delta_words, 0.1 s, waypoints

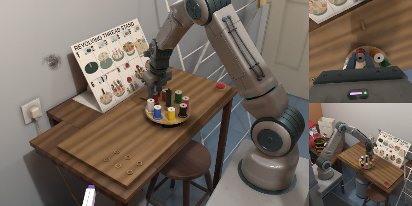R 1 703 1147, -11 98 16, 81 -1 58, 25. Camera 1580, 0 54 84, 100 0 0

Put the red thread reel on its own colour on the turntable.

R down 4 close 25
